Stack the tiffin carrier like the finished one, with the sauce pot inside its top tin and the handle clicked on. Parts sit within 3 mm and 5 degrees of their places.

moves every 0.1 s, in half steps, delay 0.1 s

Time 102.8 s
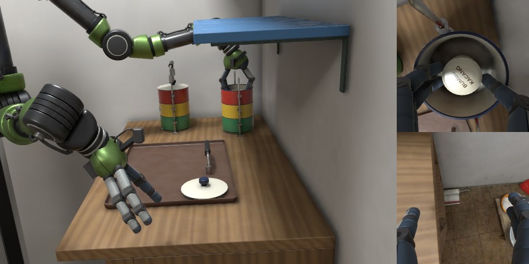C518 R472588403557579479493479402126t500425646i512574647m488574647e386555464 L534579599504599513591501459055t500536645i512463647m488465647e430530587

Lt500503500
Lt500504500m500494499
Lm500493500
Lm500492500
L496492500t500505500
L496478500m500491500
L494460501500502500500t500501501i500508500m500498500
L490442501502504500500t500500501i500512500
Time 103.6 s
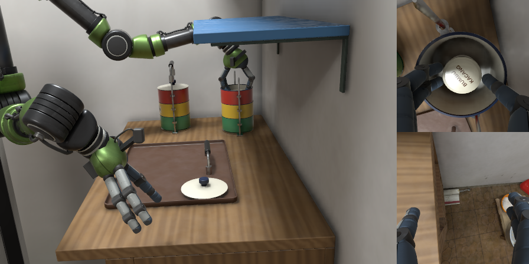C518 R472588403557579479493479402126t500425646i512574647m488574647e386555464 L534577599504599513591501459059t500539645i512463647m488462646e430530587

L471438494504508498500t500500501i500512500m500501500
L443448487505512494500t500491499i500505499m500507500
L411468473507518491500t500473492i500515495m500521496
L390486459511524489500t500493500i500503500m500507500
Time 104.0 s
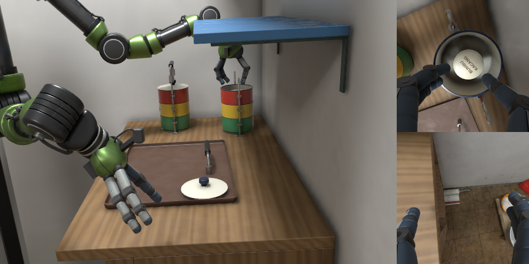C518 R472588403557579479493479402126t500425646i512574647m488574647e386555464 L528568598507599515589500454048t500534645i512474646m488465646e427532586

L383504442513530489500t500497501m500504500
L385518426515534487500t500503503i500498502m500499502
L398530412515536487500t500484495i500511497m500513497
L411538401517536485500t500499500i500499500m500502500
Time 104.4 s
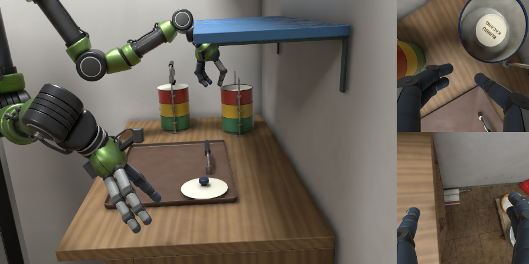C518 R472587403557579479493479402126t500425646i512574647m488574647e386555464 L509568588518596521580498439033t500525645i512478646m488473646e408545581

L427542394517538485500t500503501m500501501
L440546387517538485500i500493502
L454544382517540485500
L463544377517540485500
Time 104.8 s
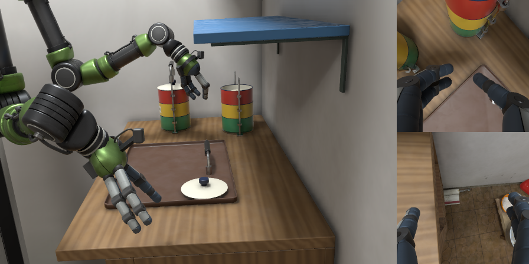C518 R472587403557579479493479402126t500425646i512574647m488574647e386555464 L498575569532591525564498423031t500524645i512477646m488476647e389552576

L475542374517540483500
L483540373517538483500
L491538372517538483500
L497536370517538485500
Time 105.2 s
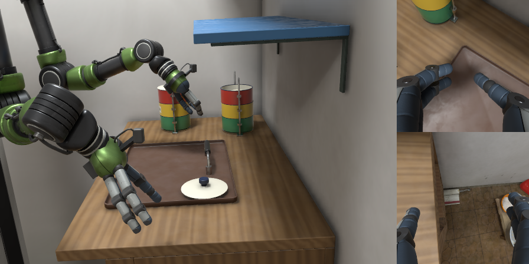C518 R472588403557579479493479402126t500425646i512574647m488574647e386555464 L494583547547585525544502410032t500525645i512477647m488476647e380554574

L501532369515538485500
L505528369515536485500
L507526369513536485500
L509524369513534485500
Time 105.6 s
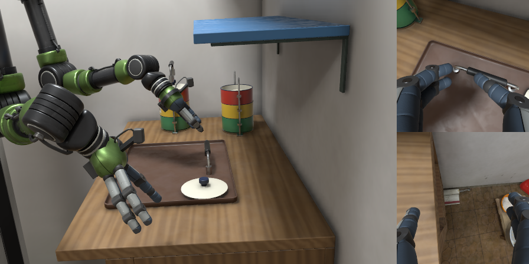C518 R472588403557579479493479402126t500425646i512574647m488574647e386555464 L495588524559577522524509403032t500525645i512477647m488476647e381554570

L509522371513532487500
L509520369513530487500
L509518369511528487500
L507518369509528489500
